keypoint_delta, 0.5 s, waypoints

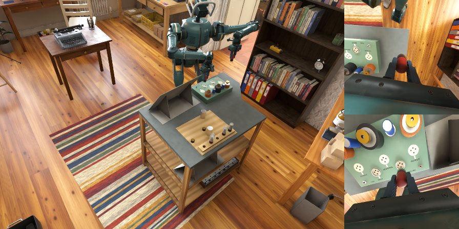R 348 1133 1611, 0 100 1, -84 1 -55, 25. L 609 1054 1841, 0 100 1, 88 -1 47, 25. Base. Camera 1282, 4 70 71, 100 -5 0

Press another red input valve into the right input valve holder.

R507509497486501503514500497 L500500500493500497507500504 B500500500
